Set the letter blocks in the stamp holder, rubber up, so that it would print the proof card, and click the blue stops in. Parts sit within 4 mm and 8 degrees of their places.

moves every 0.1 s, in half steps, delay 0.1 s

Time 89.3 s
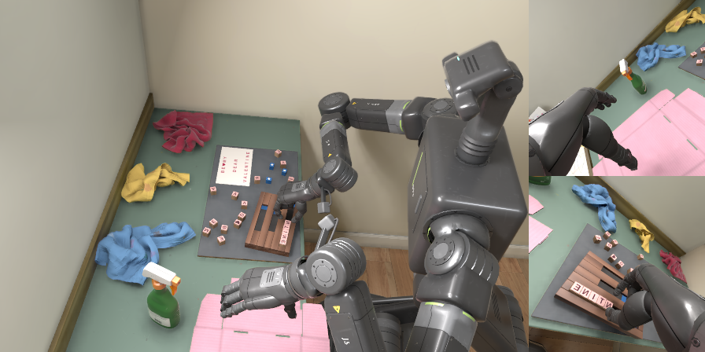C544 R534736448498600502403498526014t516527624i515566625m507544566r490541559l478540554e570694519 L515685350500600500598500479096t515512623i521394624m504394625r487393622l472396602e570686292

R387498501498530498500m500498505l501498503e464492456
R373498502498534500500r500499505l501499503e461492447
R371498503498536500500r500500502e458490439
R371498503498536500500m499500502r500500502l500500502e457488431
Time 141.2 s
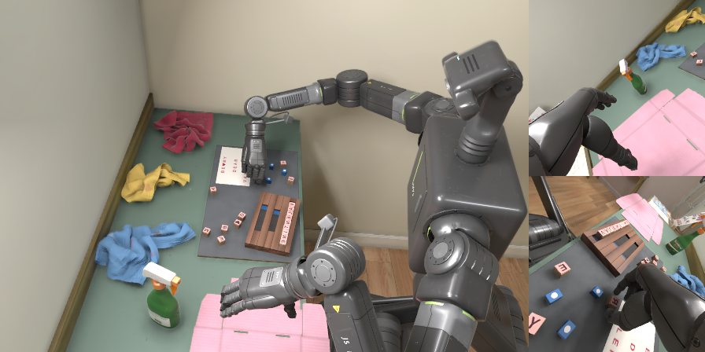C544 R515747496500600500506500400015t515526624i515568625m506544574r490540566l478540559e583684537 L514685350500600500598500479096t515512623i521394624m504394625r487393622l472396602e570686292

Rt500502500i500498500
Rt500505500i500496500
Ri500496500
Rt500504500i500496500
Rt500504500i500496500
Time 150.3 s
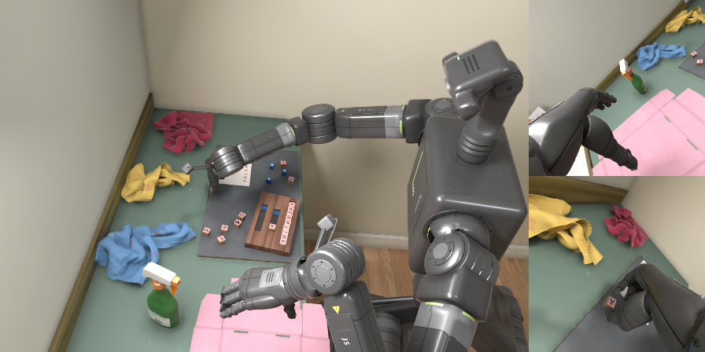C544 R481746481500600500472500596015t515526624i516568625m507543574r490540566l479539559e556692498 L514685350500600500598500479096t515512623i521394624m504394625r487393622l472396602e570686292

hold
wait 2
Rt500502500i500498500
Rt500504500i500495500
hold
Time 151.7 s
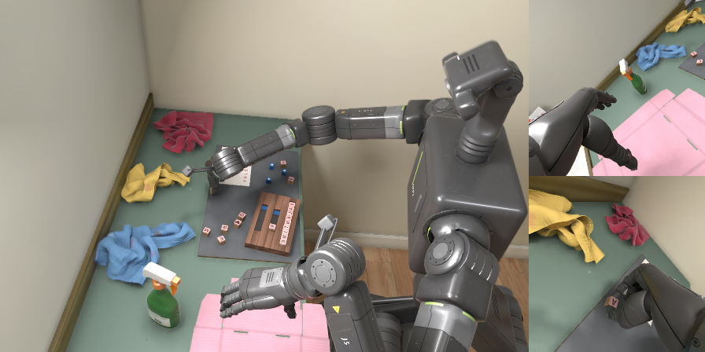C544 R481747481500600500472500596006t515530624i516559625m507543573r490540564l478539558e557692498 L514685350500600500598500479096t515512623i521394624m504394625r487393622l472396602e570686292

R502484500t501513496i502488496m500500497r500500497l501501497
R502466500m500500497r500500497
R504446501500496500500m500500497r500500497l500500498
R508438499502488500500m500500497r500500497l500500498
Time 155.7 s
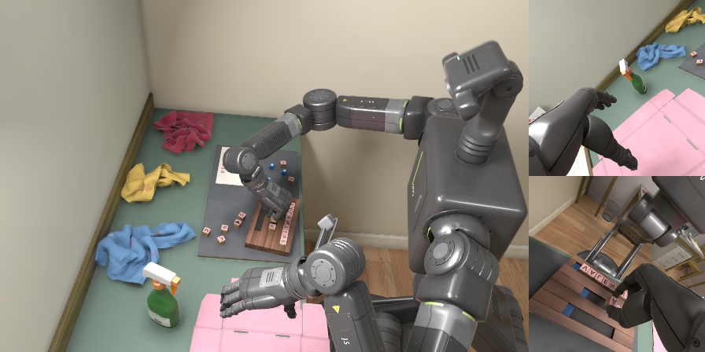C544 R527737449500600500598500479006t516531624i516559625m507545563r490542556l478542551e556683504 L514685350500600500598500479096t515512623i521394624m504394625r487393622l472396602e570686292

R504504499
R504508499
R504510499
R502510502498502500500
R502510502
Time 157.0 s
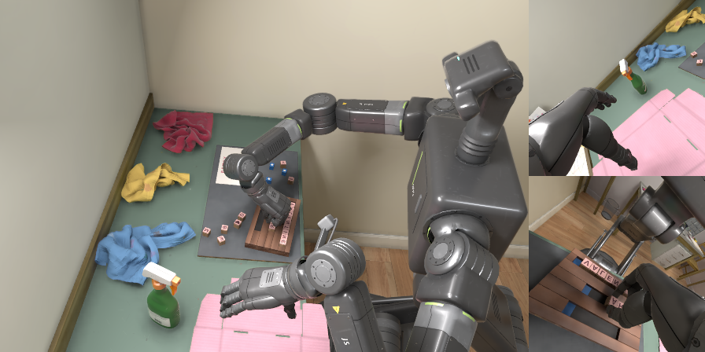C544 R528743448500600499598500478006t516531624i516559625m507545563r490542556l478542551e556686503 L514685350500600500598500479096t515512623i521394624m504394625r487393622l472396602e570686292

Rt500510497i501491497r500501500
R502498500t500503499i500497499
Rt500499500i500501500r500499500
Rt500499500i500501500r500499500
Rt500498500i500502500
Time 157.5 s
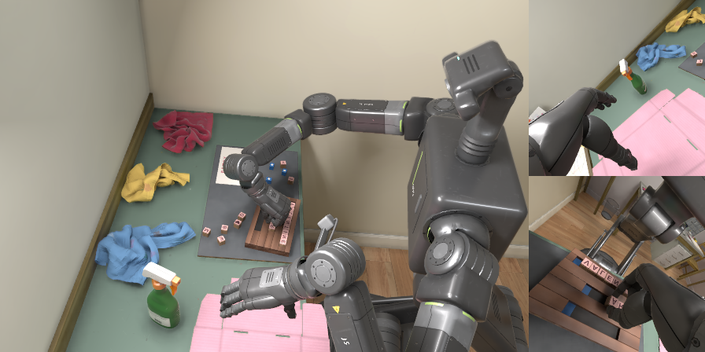C544 R528743448500600499598500478008t515530624i516561625m507545563r490542556l478542551e556686503 L514685350500600500598500479096t515512623i521394624m504394625r487393622l472396602e570686292

Rt501498500i500502500
Rt500495500i499506500m500500502r500500501l500499501
Rt500496500m500501504r500498503
Rt500498500i500504500m500499505r500499506l500499504
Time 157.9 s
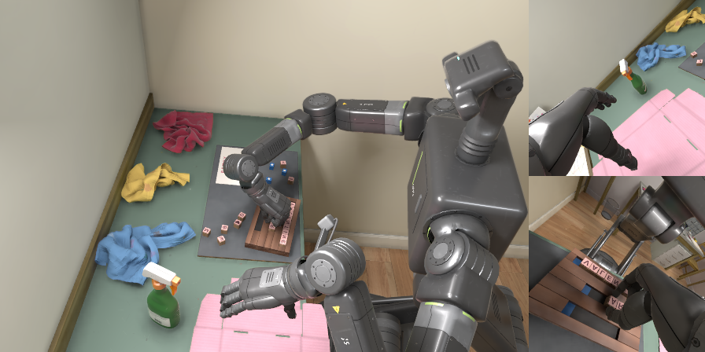C544 R528743448500600499598500478014t516526624i515565625m507545564r490541557l478541551e556686503 L514685350500600500598500479096t515512623i521394624m504394625r487393622l472396602e570686292

Ri500502500m499498507r500499504l501498505
Rr500500503l501499505
Rm500501503r500500502
Rm500500502r500500502l500500503
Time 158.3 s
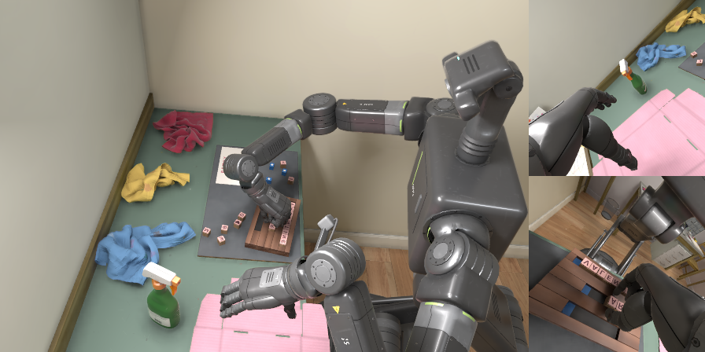C544 R528743448500600499598500478015t516525624i515567625m506543571r490540562l478539557e556686503 L514685350500600500598500479096t515512623i521394624m504394625r487393622l472396602e570686292

Ri500501500m500500502r500500502
R502496502m500499503r500500502
R502486502m500500502r500500502l501500501
R502474504t499500500
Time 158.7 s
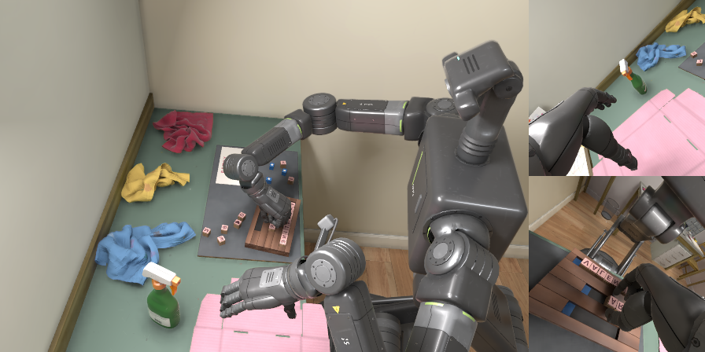C544 R528742448500600499598500478016t516525624i515568625m506543574r490540565l478539559e556686503 L514685350500600500598500479096t515512623i521394624m504394625r487393622l472396602e570686292

R506464511
R509462525e505474526
R517474554e515462551
R525488581500502500500e529466571
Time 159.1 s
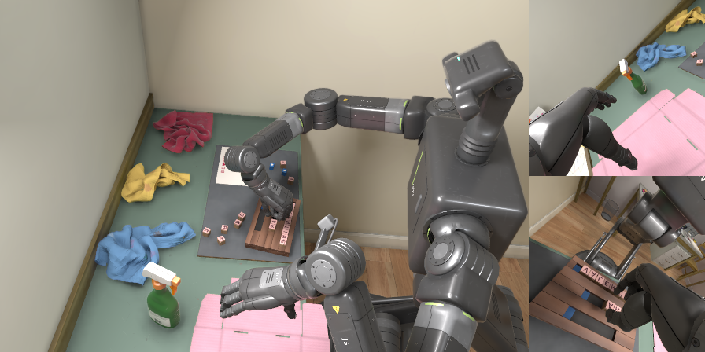C544 R529736452500600499598500478016t515525624i515569625m506543574r490540566l479539560e557681508 L514685349500600500598500479096t515512623i521394624m504394625r487393622l472396602e570686292

R534496607500504500500e548480587
R538498618500504500500e560490587
R538498622502504500500e565490584
R538500622e566490576
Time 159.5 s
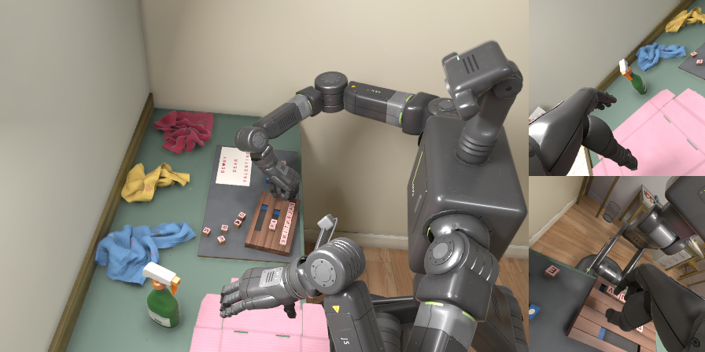C544 R534736470499600499597501476016t515525624i515569625m506543574r490540566l479539560e564678520 L514685350500600500598500479096t515512623i521394624m504394625r487393622l472396602e569686292

R537506616e565492568
R535512610500502500500e564494558
R527518587
R518518560
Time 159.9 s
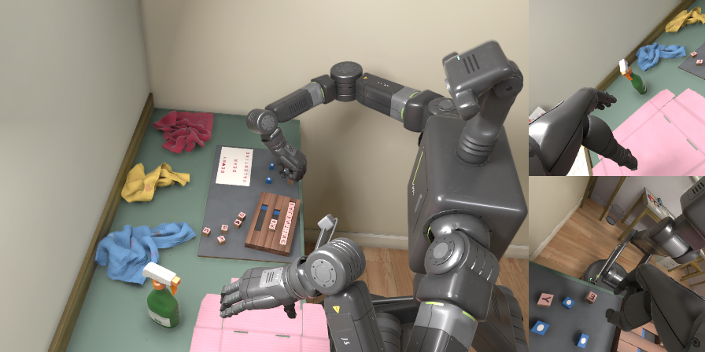C544 R541738492499600500597501474016t515525624i515569625m506543574r490540566l479539560e577677534 L514685350500600500598500479096t515512623i521394624m504394625r487393622l472396602e570686292

R510514529
R506506511502502498500
hold
hold
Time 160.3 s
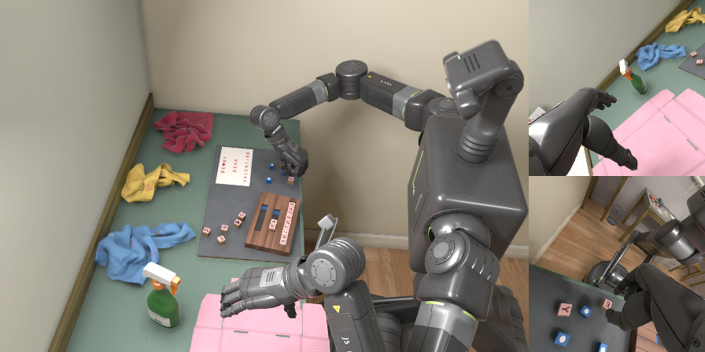C544 R542740497500600500596500473016t515525624i515569625m506543574r490540566l479539560e581677537 L514685350500600500598500479096t515512623i521394624m504394625r487393622l472396602e570686292

hold
R500508500
R500518500
R500528500
R502528500
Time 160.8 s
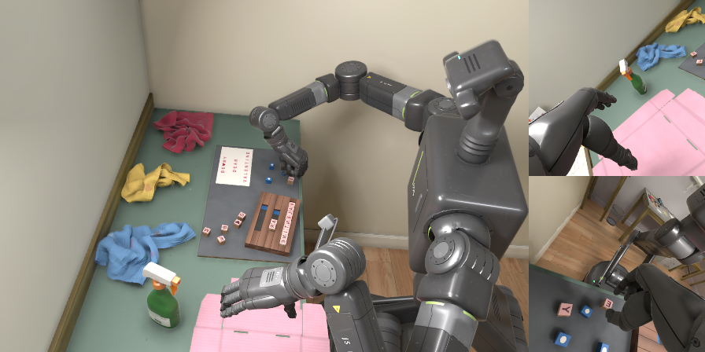C544 R542742497500600500596500473016t515525624i515569625m506543574r490540566l479539560e581679536 L515685350500600500598500479096t515512623i521394624m504394625r487393622l472396602e570686292

R502522500
R502514500
R500506502
hold
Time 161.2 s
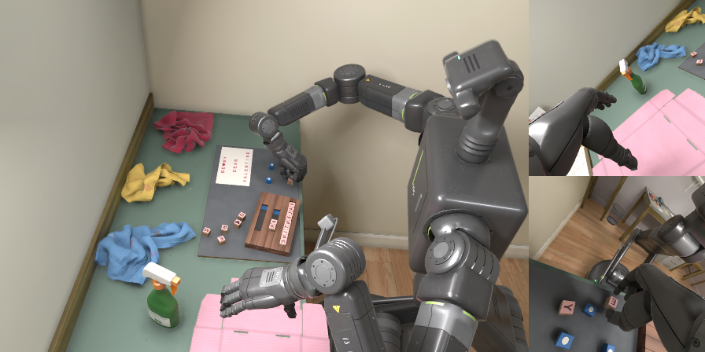C544 R542746497500600500596500473016t515525624i515569625m506543574r490540566l479539560e581680536 L515685350500600500598500479096t515512623i521394624m504394625r487393622l472396602e570686292

hold
R502498500
hold
Rt500504500i500495500
hold
Rt500504500i500495500
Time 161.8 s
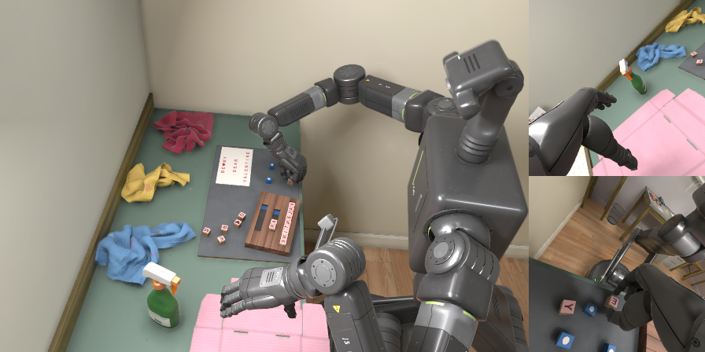C544 R542747497500600500596500473012t515528624i515565626m506543574r490540566l479539560e581680536 L515685350500600500598500479096t515512623i521394624m504394625r487393622l472396602e570686292

Rt500504500i500495500
Ri500495500
Rt500503500i500494500
Rt500501500i500497499
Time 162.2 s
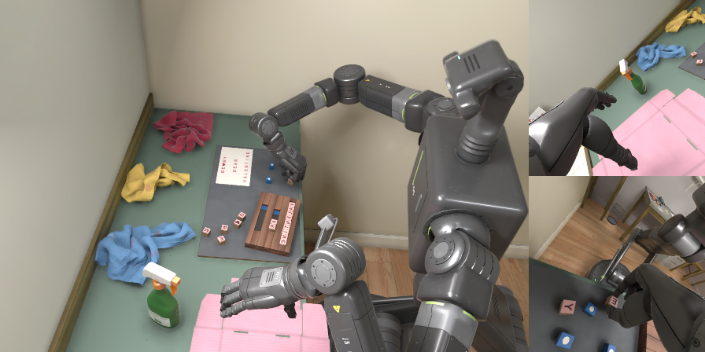C544 R542746497500600500596500473007t515531624i515561626m506544574r490540566l479539560e581680536 L515685350500600500598500479096t515512623i521394624m504394625r487393622l472396602e570686292

Rt501507498i501493497m500500498r500500499l500500499
Rt501512496i502489496m500500497r500500497l500500497
Rt502513496i502489496m500500497l501500497
R502492500t501513496i502488496m500500497r500500497
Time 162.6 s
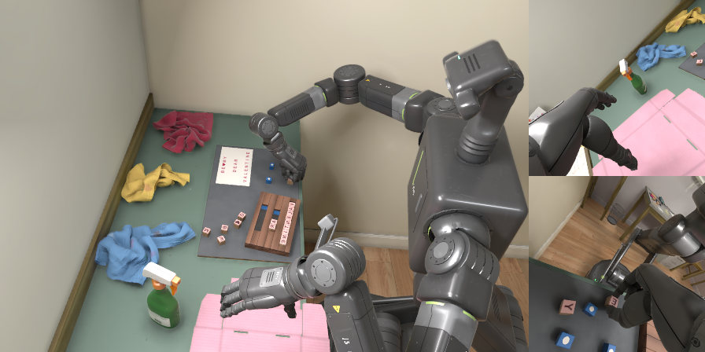C544 R542747497500600500596500473005t515532624i516560625m506544572r490540563l479539557e581680536 L515685350500600500598500479096t515512623i521394624m504394625r487393622l472396602e570686292

R502476500m500500497r500500497l501501497
R500456500498502502500m500500497
R500440498498506502500m500500497r500500497l500500498
R499444490500522500500m500500497r500501497l500500498e507478511
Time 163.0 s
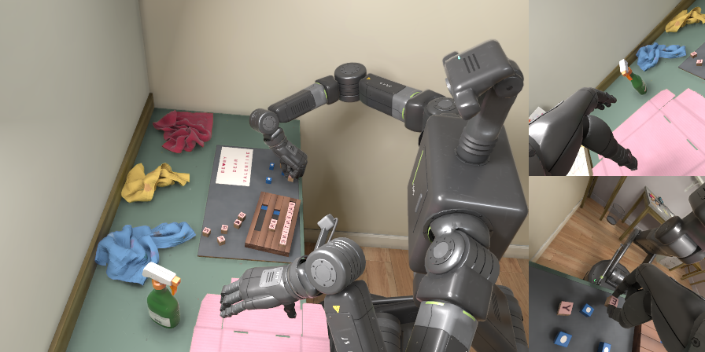C544 R542740497499600500596501472005t515532624i516559625m507544568r490540560l479540554e582678537 L514685350500600500598500479096t515512623i521394624m504394625r487393622l472396602e570686292

R495462478500544500500e509484511
R492484469500566498500m500500497r500501498l500501498e516496512
R489494461498582500500e526502517
R488498457498590500500e533506520
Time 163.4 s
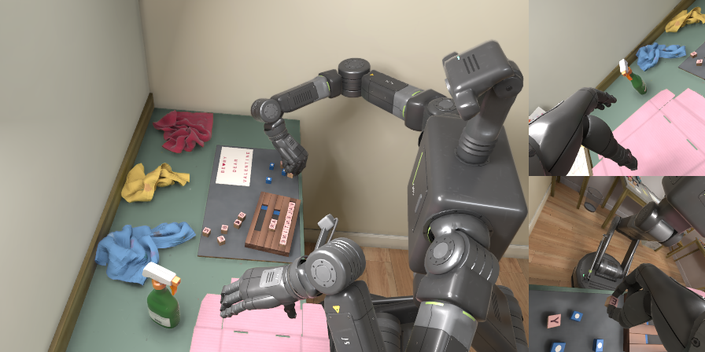C544 R540735492500600500580500439005t515532624i516559625m507544565r490541557l479541552e584676539 L514685350500600500598500479096t515512623i521394624m504394625r487393622l472396602e570686292

R488500455500594500500m500501498r499501499l500501499e539504523
R488500455500594500500e544504525
R488498453498594500500e546498524
R488498455498594502500r500502499
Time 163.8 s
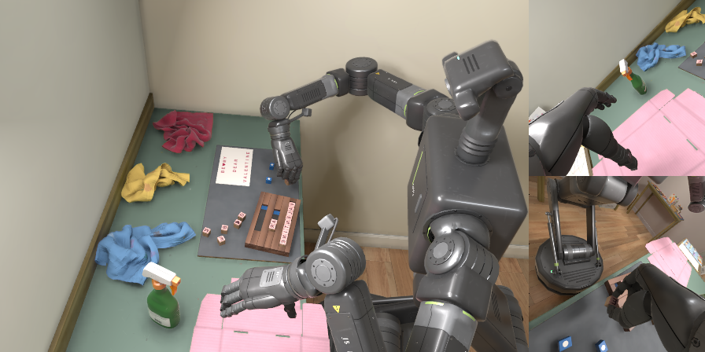C544 R538735484500600501538501408006t515532624i516559625m507545563r490542556l478542551e590677542 L515685350500600500598500479096t515512623i521394624m504394625r487393622l472396602e570686292

R488498455498596502500
R488500455498594502500
R488498455498590502500
R488500457500586500500
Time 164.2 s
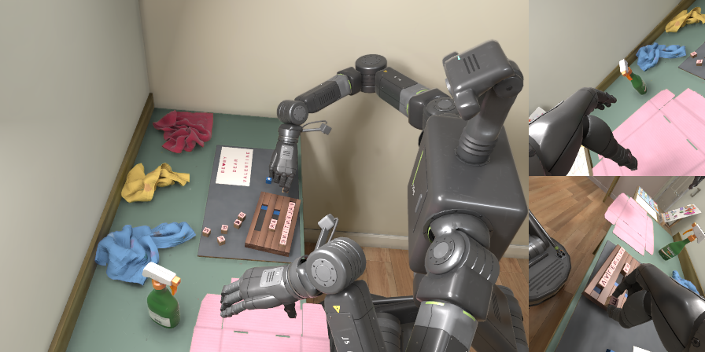C544 R535736475500600500472500404006t515532624i516559625m507545563r490543556l478542551e599676547 L515685350500600500598500479096t515512623i521394624m504394625r487393622l472396602e570686292

R489498459500582500500
R489498459500580500500e493524493
R489498459498582502500e486544486
R489498459500584502500
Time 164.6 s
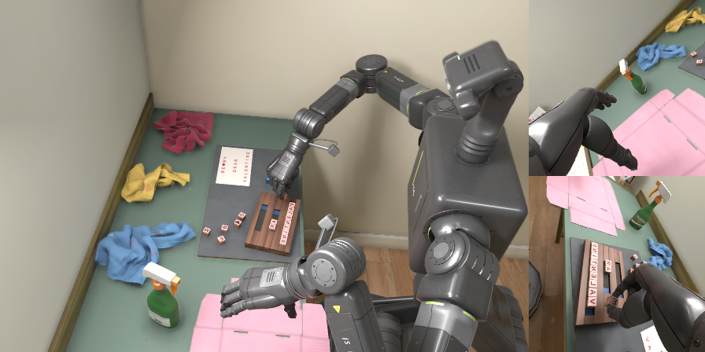C544 R533736467501600500428501431006t515532624i516559625m507545563r490543556l478542551e598679546 L515685350500600500598500479096t515512623i521394624m504394625r487393622l472396602e570686292

R487498459500588502500
R484496456500592502500
R484500456498594502500
R484502456498592502500
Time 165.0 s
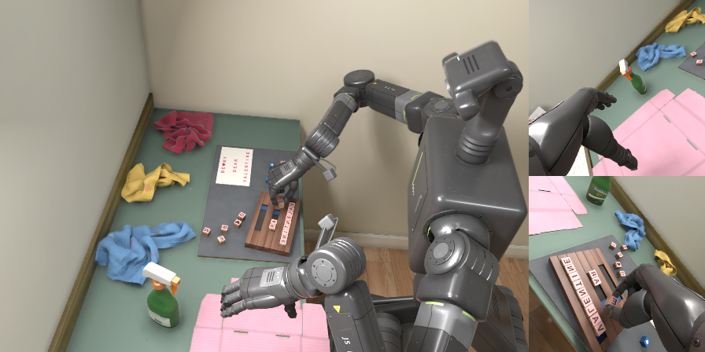C544 R530735459500600500402500481006t515532624i516559625m507545563r490543556l478542551e587689537 L515685350500600500598500479096t515512623i521394624m504394625r487393622l472396602e569686292

R489506465500576500500
R493508477500554500500e447532436
R496508488502530500500e471514463
hold
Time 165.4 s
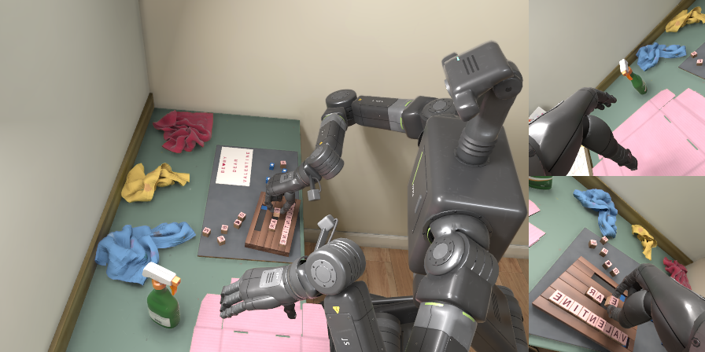C544 R529737453499600499402499519006t515532624i516559625m507545563r490543556l478542551e576697525 L514685349500600500598500479096t515512623i521394624m504394625r487393622l472396602e569686292

hold
hold
R502498502500500500500t503512496
R500500502
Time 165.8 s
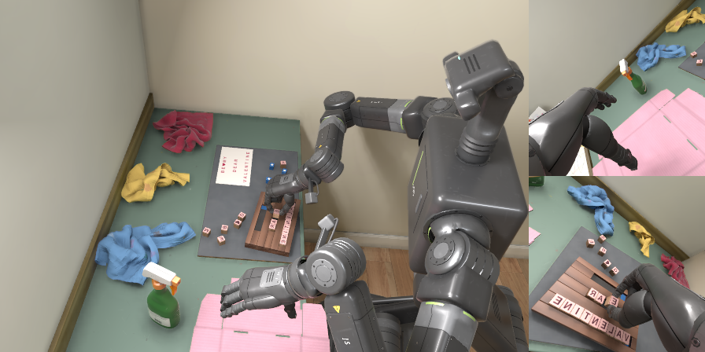C544 R529737453499600500402499520006t515532624i516560625m507545563r490543556l478542551e576697524 L515685350500600500598500479096t515512623i521394624m504394625r487393622l472396602e570686292

R500504502500502500500
R498508502500504498500
R498510502500506498500
R498512502t500512497
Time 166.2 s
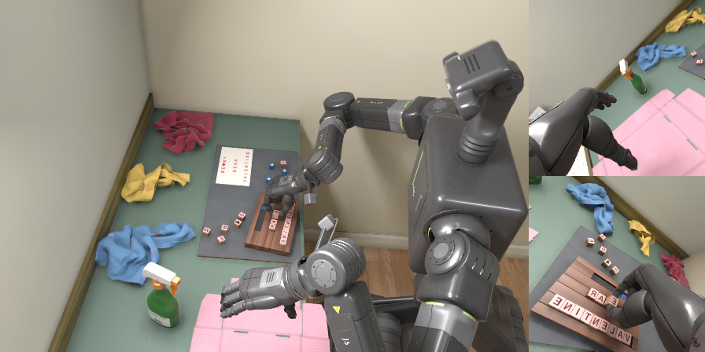C544 R528738453500600500403500523006t516532624i516560625m507545563r490543556l478542551e576697524 L515685350500600500598500479096t515512623i521394624m504394625r487393622l472396602e570686292

R500512502
R502512502500502500500
R502510502
R502510500
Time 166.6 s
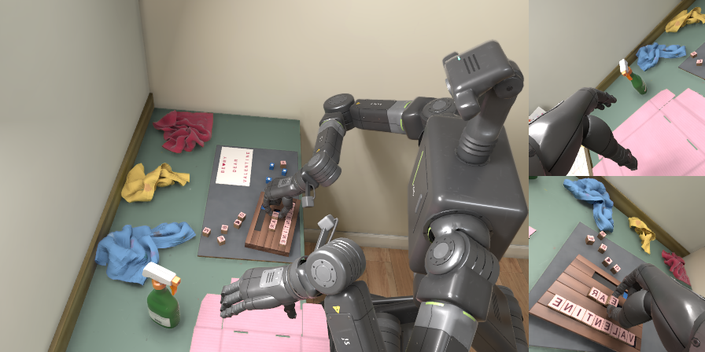C544 R528741454500600500403500524006t515532624i516559625m507545563r490543556l478542551e576699523 L515685350500600500598500479096t515512623i521394624m504394625r487393622l472396602e570686292

R500510498
R500508498
R502506500
hold
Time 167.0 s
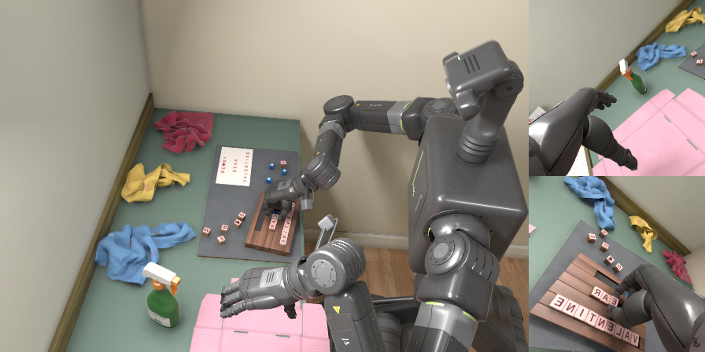C544 R528743453500600500403500524006t515532624i516560625m507545563r490543556l478542551e576700523 L515685350500600500598500479096t515512623i521394624m504394625r487393622l472396602e570686292

hold
hold
Rt501508498i501492498
R500500502t500502500i500498500
Rt500499500i500501500
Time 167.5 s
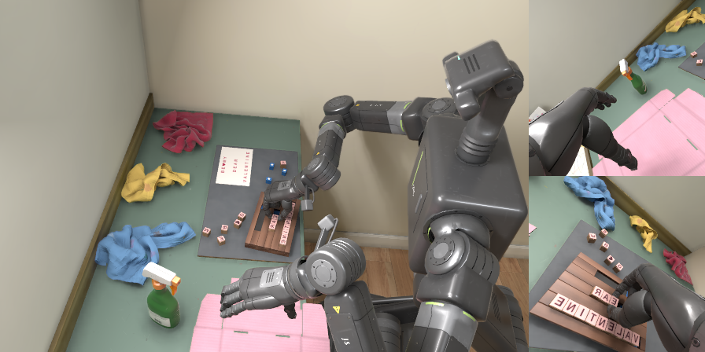C544 R528743453500600500403500524006t515532624i516560626m507545563r490543556l478542551e577700523 L515685350500600500598500479096t515512623i521394624m504394625r487393622l472396602e570686292

Rt500499500
R502500502t500498500i500502500
R502498502t500498500i499503500
R502486502t500495500i499507500m500500502r500499502l500499501
